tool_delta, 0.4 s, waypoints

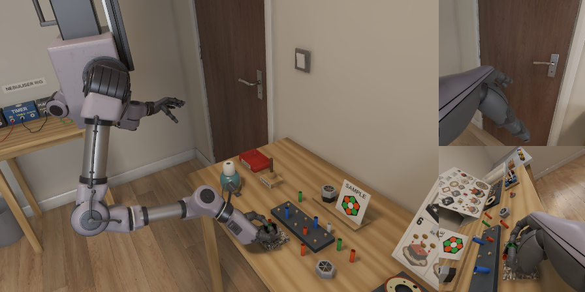R 84 701 695, 79 47 40, 27 31 -91, 0, tips 15 35 108, 22 55 109, 5 44 67, -12 41 60, -27 39 55. L -258 594 1394, 76 65 9, -22 38 -90, 96, tips 15 12 123, 26 -105 124, 5 -106 125, -16 -106 122, -40 -102 103. Base. Camera 753, -5 50 87, 99 10 0

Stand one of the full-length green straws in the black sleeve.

R497503501500500500500t501502499i500498500m500500500r500500500l500500500 L500500500 B500500500
